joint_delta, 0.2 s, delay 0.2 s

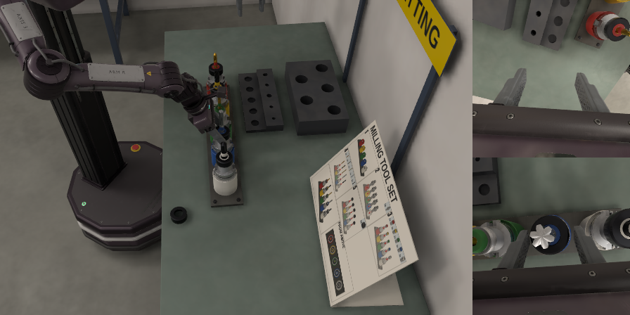R joints 59 27 -90 78 -39 -26 89, 567 -36 158, 38 26 -89, 57 -82 0, 59. L joints 101 67 -112 101 -77 1 -97, 454 360 316, 0 0 -100, -66 -75 0, 65. Torso joints 926. Base. Camera 1076 -816 1174, -32 55 -78, 87 49 -1

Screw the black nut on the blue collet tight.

R580466416367464809157500 L500500500500501500500500 B500500500
